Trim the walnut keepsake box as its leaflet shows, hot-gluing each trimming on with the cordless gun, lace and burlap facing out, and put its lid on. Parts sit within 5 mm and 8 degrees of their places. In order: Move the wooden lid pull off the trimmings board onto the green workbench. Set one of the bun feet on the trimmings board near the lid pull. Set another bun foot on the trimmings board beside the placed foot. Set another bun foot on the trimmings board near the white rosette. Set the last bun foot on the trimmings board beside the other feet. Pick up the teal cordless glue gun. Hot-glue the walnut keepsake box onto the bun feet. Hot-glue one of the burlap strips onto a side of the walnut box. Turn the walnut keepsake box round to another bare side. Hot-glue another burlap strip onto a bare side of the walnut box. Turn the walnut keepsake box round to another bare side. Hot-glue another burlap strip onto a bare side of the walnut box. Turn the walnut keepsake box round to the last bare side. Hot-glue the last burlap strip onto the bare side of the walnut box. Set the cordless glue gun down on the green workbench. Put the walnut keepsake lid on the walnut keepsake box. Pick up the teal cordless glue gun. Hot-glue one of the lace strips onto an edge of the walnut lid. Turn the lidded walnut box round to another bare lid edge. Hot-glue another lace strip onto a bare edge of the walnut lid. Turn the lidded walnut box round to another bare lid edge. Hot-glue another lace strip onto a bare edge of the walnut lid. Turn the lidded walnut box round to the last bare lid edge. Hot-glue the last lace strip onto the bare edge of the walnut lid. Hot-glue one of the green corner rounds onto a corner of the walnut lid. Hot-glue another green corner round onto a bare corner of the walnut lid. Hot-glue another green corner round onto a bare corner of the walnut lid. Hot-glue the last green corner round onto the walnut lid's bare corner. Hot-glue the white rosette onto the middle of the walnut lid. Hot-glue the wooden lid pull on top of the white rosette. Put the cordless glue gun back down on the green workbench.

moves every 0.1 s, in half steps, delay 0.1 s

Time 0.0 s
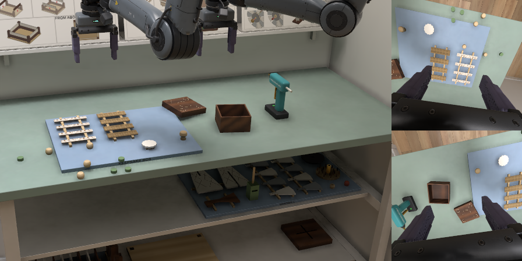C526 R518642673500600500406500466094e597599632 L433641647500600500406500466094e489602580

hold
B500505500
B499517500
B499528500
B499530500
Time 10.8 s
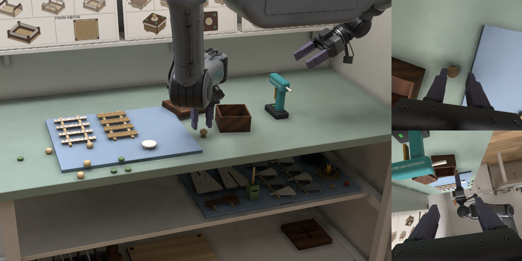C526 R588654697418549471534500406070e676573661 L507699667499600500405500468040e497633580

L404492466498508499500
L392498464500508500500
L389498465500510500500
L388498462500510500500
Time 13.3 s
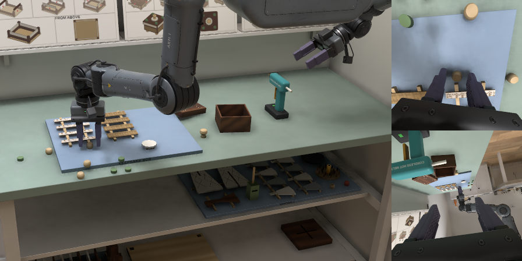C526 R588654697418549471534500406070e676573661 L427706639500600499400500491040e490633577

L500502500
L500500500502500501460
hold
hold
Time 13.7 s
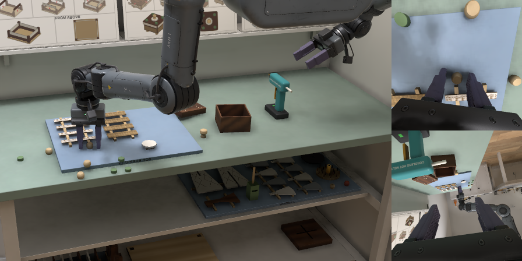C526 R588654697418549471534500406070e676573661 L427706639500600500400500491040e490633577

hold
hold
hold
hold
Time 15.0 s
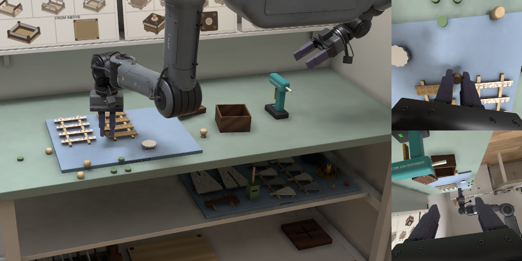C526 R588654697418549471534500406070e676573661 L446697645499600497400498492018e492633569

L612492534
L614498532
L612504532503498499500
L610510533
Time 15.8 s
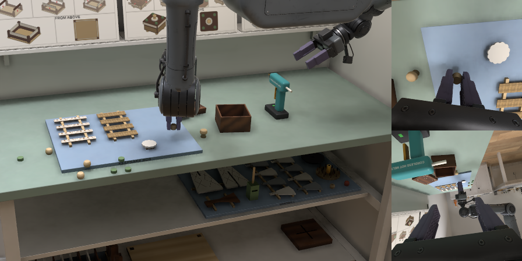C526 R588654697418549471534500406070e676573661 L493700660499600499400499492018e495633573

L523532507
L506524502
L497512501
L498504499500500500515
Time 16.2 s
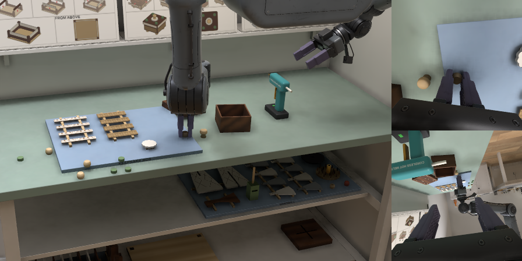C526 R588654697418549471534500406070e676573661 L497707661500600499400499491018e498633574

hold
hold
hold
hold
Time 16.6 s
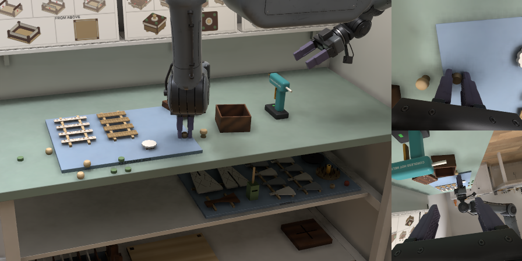C526 R588654697418549471534500406070e676573661 L497707661500600499400499491033e498633574

hold
hold
hold
L499490502
L498480499
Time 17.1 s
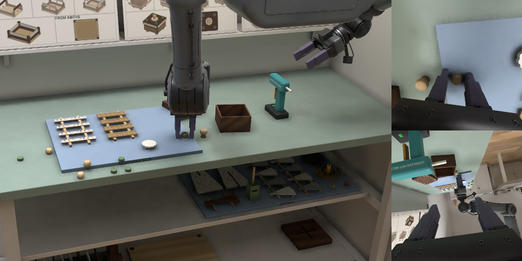C526 R588654697418549471534500406070e676573661 L497706661500600499400499491033e498633574

L489468495502500501500
L478464486502500501507
L451472471504500502500
L423486455504502502500
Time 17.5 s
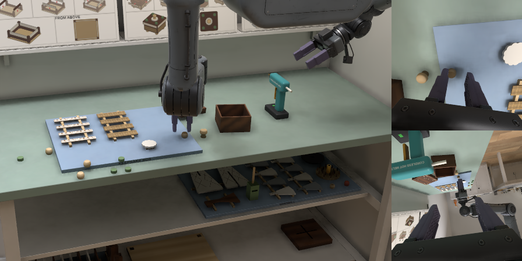C526 R588654697418549471534500406070e676573661 L491699658499600502400499491036e494633569

L406496444502502505500
L401502441500500506500
L397504440497500507500
L398504438495500507500
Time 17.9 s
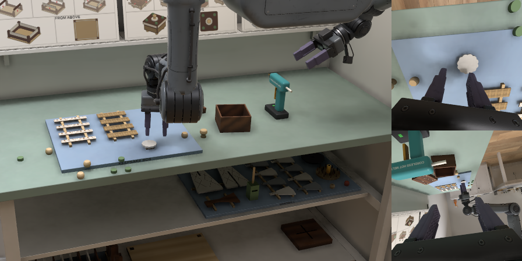C526 R588654697418549471534500406070e676573661 L470699645495600501400495492040e494632558

L399504436495500507500
L404504434494500504500
L407500431
L408496429496500498500
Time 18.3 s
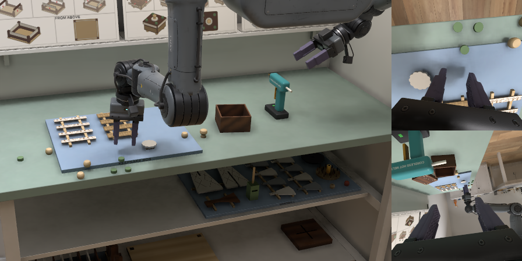C526 R588654697418549471534500406070e676573661 L448699630492600498401492493040e497631554

L413494427500498496500
L422492428503498493500
L442492441504498491500
L461494458503498493500
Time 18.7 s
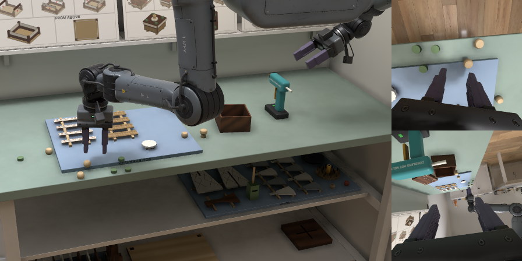C526 R588654697418549471534500406070e676573661 L432698615498600500400498492040e505632562

L481496479
hold
hold
hold
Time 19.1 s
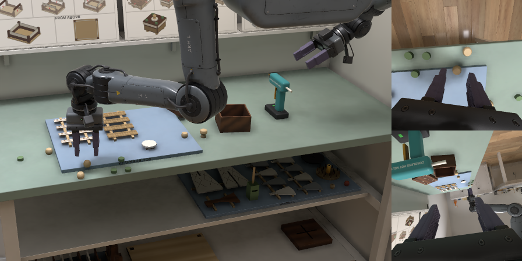C526 R588654697418549471534500406070e676573661 L429697612500600500400500491040e506632564

L499508502
L499518502
L500530500
L500538500
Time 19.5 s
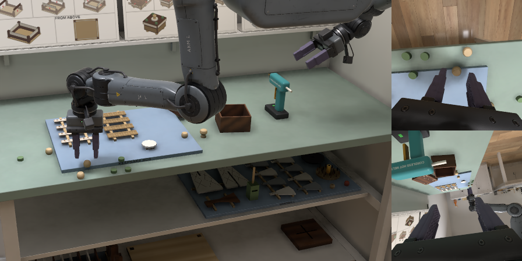C526 R588654697418549471534500406070e676573661 L429701612500600500400500491040e505632564

L502534501
L499522502
L500510500
hold
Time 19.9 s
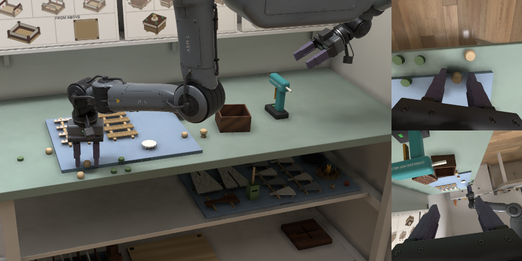C526 R588654697418549471534500406070e676573661 L429706612499600500400499491040e505632565

hold
L500500500498502499460
hold
L500500500500500500500
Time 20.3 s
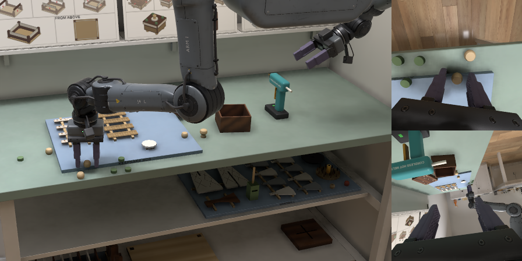C526 R588654697418549471534500406070e676573661 L429706612500600499400500492038e504632565

hold
hold
hold
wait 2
L500492500
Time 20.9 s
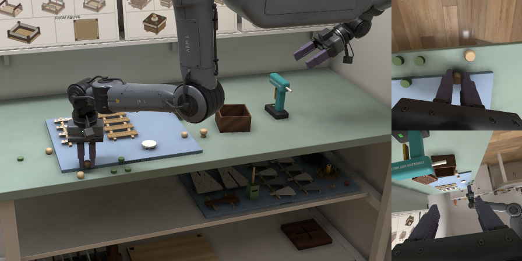C526 R588654697418549471534500406070e676573661 L429707612500600500400500492019e504632565

L503482503498500499500
L519472512490502502500
L538466522482502506500
L566474534478504506500
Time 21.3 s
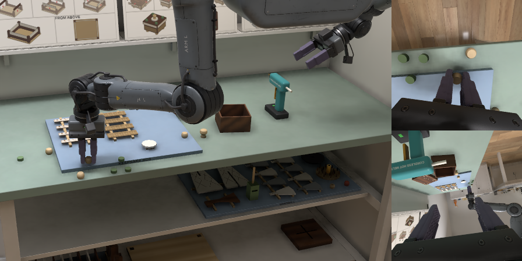C526 R588654697418549471534500406070e676573661 L432702614498600495400498493019e500632557

L590484544479504504500
L603490545488502504500
L608494543497500503500
L612498542504500500500
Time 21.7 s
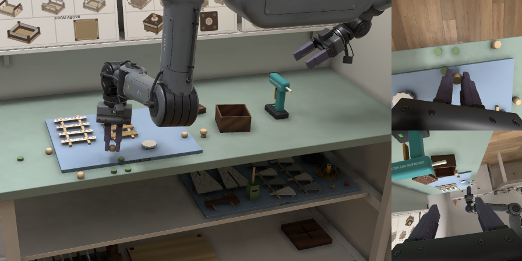C526 R588654697418549471534500406070e676573661 L452698623493598482400492495019e488630550

L612498544510498498500
L613500547515498495500
L611502546515498495500
L611506546516498494500
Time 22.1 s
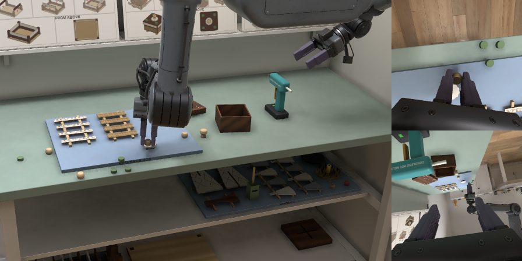C526 R588654697418549471534500406070e676573661 L477698633495599490400494494019e489630551

L606508546514498493500
L595514542511498494500
L576520536509498495500
L545528521
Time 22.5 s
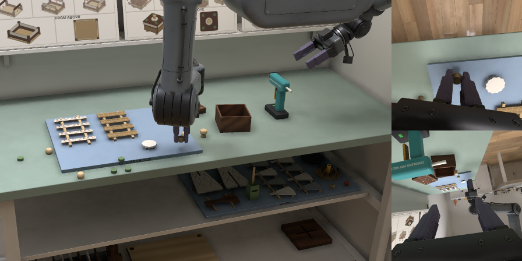C526 R588654697418549471534500406070e676573661 L499701643499600499400498492019e492632556

L520530508
L506522502
L500512500501500498514
hold
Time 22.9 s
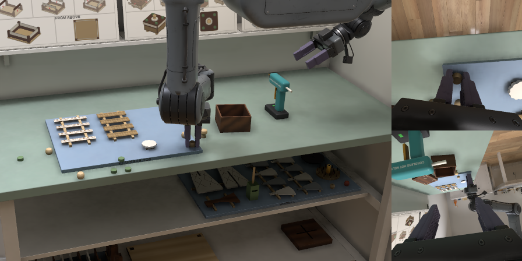C526 R588654697418549471534500406070e676573661 L503706645500600500400500491019e496632557

hold
hold
hold
hold
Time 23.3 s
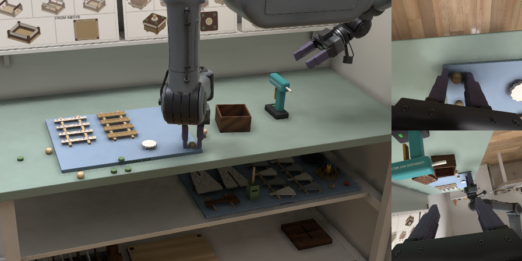C526 R588654697418549471534500406070e676573661 L503706645500600500400500491033e496632557

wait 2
L500492500
L498482499
L492470494502500501500
L480464485506502502507
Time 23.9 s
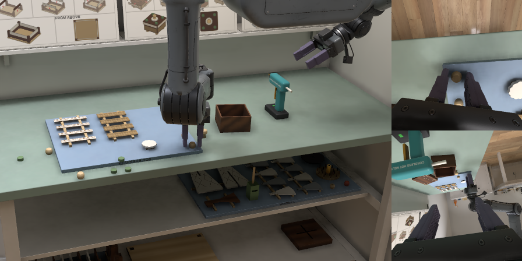C526 R588654697418549471534500406070e676573661 L503704645500600501400500491033e494632556

L454474466512502507500
L428490448517504511500e491478418
L412502440517504511500e513472412
L406508439514504512500e525468419
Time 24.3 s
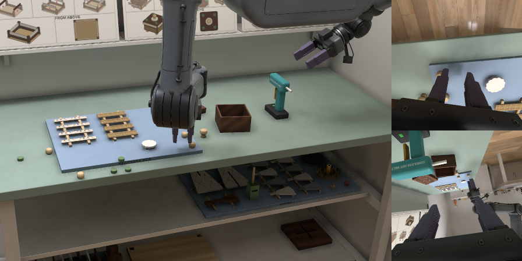C526 R588654696418549471534500406070e676573661 L491699636495599510400495494040e493627540

L396510442509504515500e529470436
L393510445505504515500
L394508447500504511500
L392508446494502508500
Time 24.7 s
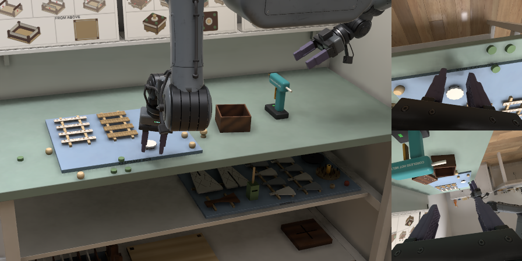C526 R588654697418549471534500406070e676573661 L468701623485598516401486496040e500622530

L392508446491500505500
L391504450488498502500
L395500450487496495500
L398496449486494486500
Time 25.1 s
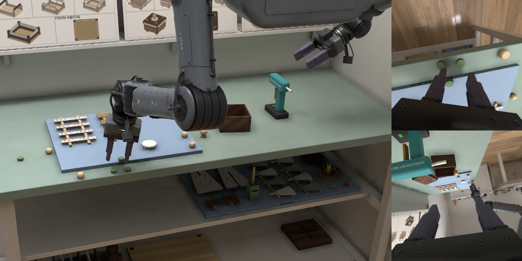C526 R588654697418549471534500406070e676573661 L444702611483598509401484497040e506626539

L413492453487492479500
L434488462490490478500
L462490476494494484500
L484496487497498492500
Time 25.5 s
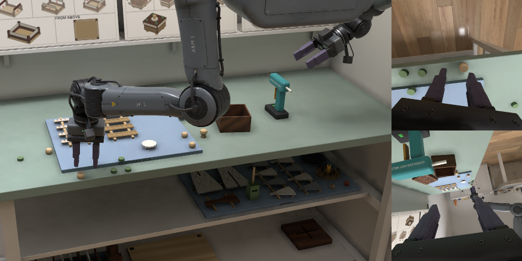C526 R588654697418549471534500406070e676573661 L428701602498600502400498492040e506632564

L494500493497498497500
L498498499
hold
hold
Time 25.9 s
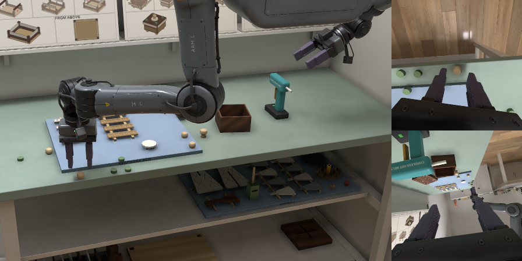C526 R588654697418549471534500406070e676573661 L427700601501600500400501491040e505632565

L498508499499500502500
L497518501
L498530499
L499538502
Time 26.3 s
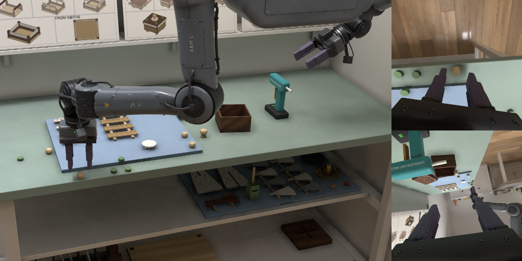C526 R588654697418549471534500406070e676573661 L426703601500600500400500491040e503632562

L500534500
L501522498
L500510500
hold
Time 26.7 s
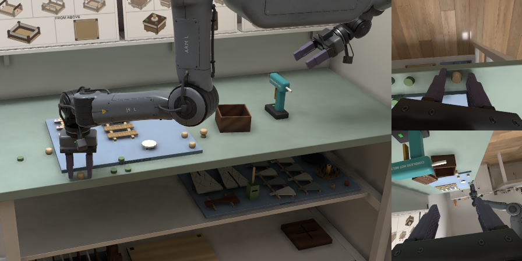C526 R588654697418549471534500406070e676573661 L426709601500600500400500491040e501632559

hold
L500500500500500500460
hold
hold
hold
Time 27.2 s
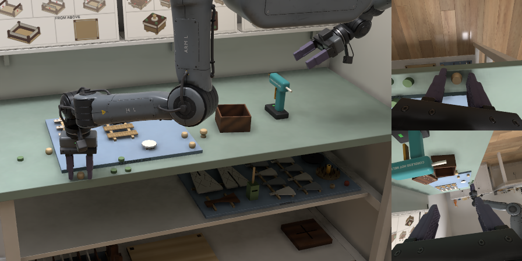C526 R588654697418549471534500406070e676573661 L426710601500600500400500491026e501632559

hold
hold
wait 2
L499492502
L500482504499502502500
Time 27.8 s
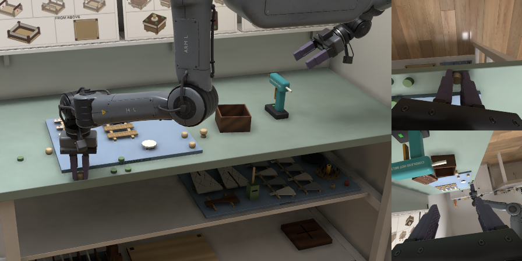C526 R588654697418549471534500406070e676573661 L426709601500600500400500491019e501632560

L508476523493506506500
L517474542489510511500
L533480566488516514500
L552488582488518514500
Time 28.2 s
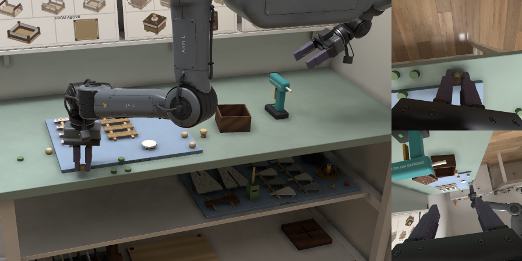C526 R588654697418549471534500406070e676573661 L429704608494600494400493497019e496631552

L570490586492516508500
L581488586500514500500
R502500501 L589488583505510493500
L591488577508508492500
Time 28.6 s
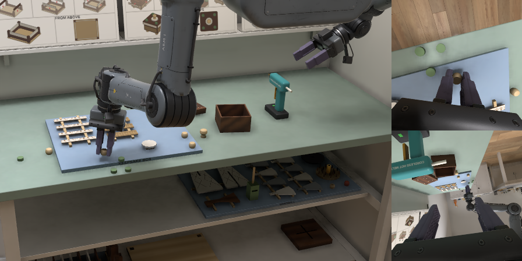C526 R588654697418549471534500406070e676573661 L445701627488599491401489509019e489631552

L596488577508508490500
L596490572509506489500
L596496572509504489500
L592504571506506490500
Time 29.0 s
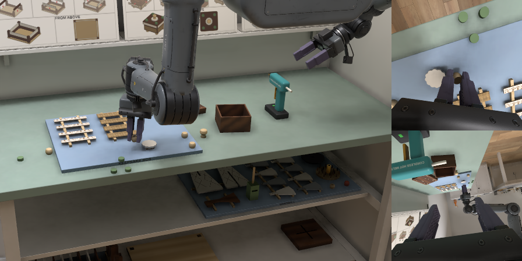C526 R588654697418549471534500406070e676573661 L465699643495600498401495514018e492632560

L573516559503506493500
L553524544502504496500
L528530522501502498500
L508528506
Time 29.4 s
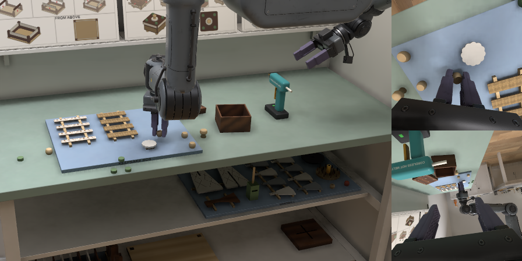C526 R588654697418549471534500406070e676573661 L480703655499600500402499517019e492633567

L502518501
L500508500500500500514
hold
hold
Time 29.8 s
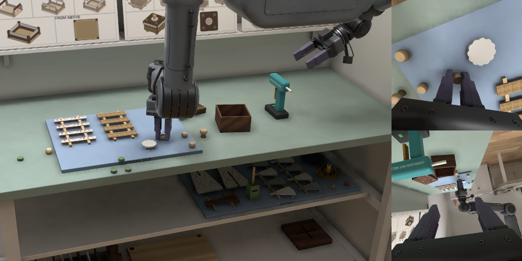C526 R588654697418549471534500406070e676573661 L480706655499600500402499517019e491633568

hold
hold
hold
hold
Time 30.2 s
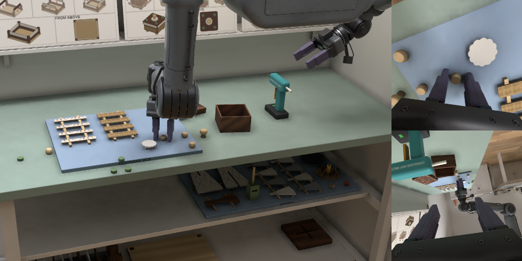C526 R588654697418549471534500406070e676573661 L480707655499600500402499517033e491633568

hold
hold
L500490500
L498480499
L489466495497504501500
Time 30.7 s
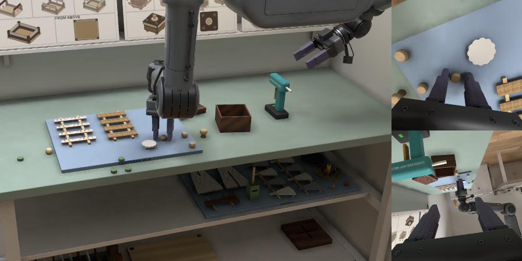C526 R588654697418549471534500406070e676573661 L480705655500600500402499517033e492633567

L477456488497510503507
L449456477493520506500
L420462464491528507500
L400470460491536507500
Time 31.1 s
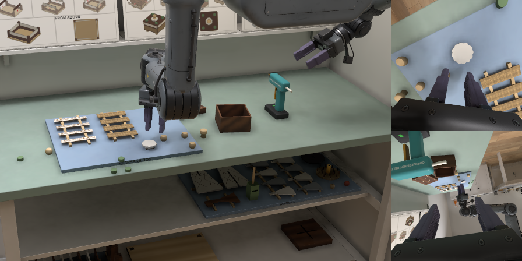C526 R588654697418549471534500406070e676573661 L469695650496600496405497531033e492633565

L393478460492540503500
L390484463494542498500
L390490467496542494500
L390500472499542493500
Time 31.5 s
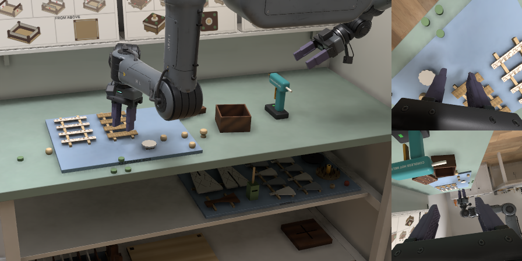C526 R588654697418549471534500406070e676573661 L445692642495600493419500559040e492633569

L389506475501544492500
L387512479503542493500
L386516483503540493500
L387522485504540495500
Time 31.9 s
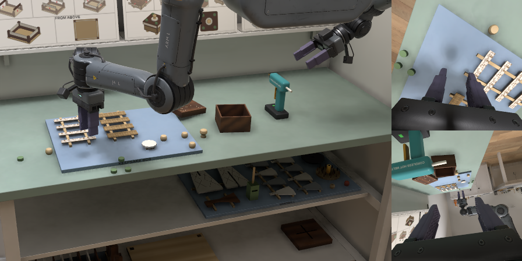C526 R588654697418549471534500406070e676573661 L421694637500600496443503582040e482632580

L391526487505538498500
L405526489504530500500
L425520493504522502500
L458512496503512503500
